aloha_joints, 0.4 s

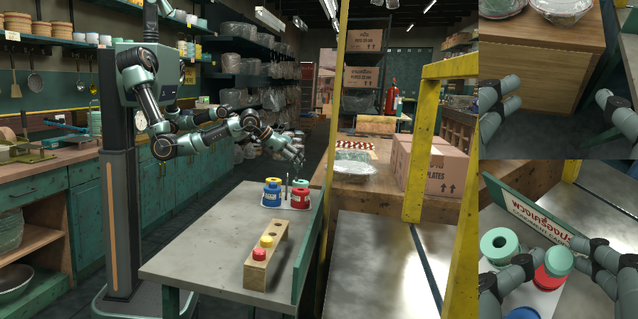R joints 19 7 97 18 -66 62, 676 -232 176, 75 18 -63, 39 -90 20, 25, tips 0 -21 145, 12 19 146, -12 23 147. L joints -14 23 128 17 -56 98, 515 269 165, 81 -12 -58, -14 -99 0, 76, tips 0 47 145, 12 -46 147, -12 -46 147. Torso joints 778. Base. Camera 589 -1471 461, -10 97 -23, 99 11 3
[-0.252, 0.403, 2.237, 0.301, -0.979, 1.706, 0.60, 0.000, 0.047, 0.145, 0.012, -0.046, 0.147, -0.012, -0.046, 0.147, 0.325, 0.121, 1.691, 0.317, -1.144, 1.089, 0.20, 0.000, -0.021, 0.145, 0.012, 0.019, 0.146, -0.012, 0.023, 0.147, 0.778, 0.000, 0.000, 0.000]

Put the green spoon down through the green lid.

[-0.253, 0.404, 2.237, 0.301, -0.979, 1.706, 0.60, 0.000, 0.047, 0.145, 0.012, -0.046, 0.147, -0.012, -0.046, 0.147, 0.421, -0.025, 1.522, 0.394, -1.152, 0.813, 0.06, 0.000, -0.015, 0.143, 0.012, 0.016, 0.145, -0.012, 0.017, 0.145, 0.778, 0.000, 0.000, 0.000]
